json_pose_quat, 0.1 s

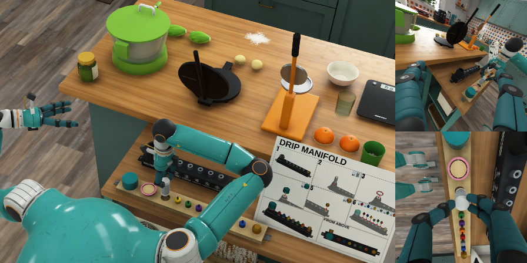R 404 -37 905, 3 1 -100, 100 1 3, 20, tips 0 -19 145, 12 18 146, -12 19 146. L 407 301 1054, 65 -75 -14, -68 -65 33, 126, tips 0 75 145, 12 -74 147, -12 -74 147. Base. Camera -696 -577 2365, 66 26 -71, 40 -92 3
{"right": {"position": [0.404, -0.037, 0.905], "rotation": [0.008, 0.705, 0.709, 0.015], "gripper": 0.020, "thumb": [0.000, -0.019, 0.145], "index": [0.012, 0.018, 0.146], "middle": [-0.012, 0.019, 0.146]}, "left": {"position": [0.407, 0.301, 1.054], "rotation": [0.369, 0.730, -0.195, 0.541], "gripper": 0.126, "thumb": [0.000, 0.075, 0.145], "index": [0.012, -0.074, 0.147], "middle": [-0.012, -0.074, 0.147]}, "base": [0.000, 0.000, 0.000]}

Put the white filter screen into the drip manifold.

{"right": {"position": [0.416, -0.026, 0.946], "gripper": 0.005, "thumb": [0.000, -0.007, 0.141], "index": [0.012, 0.010, 0.143], "middle": [-0.012, 0.009, 0.143]}}
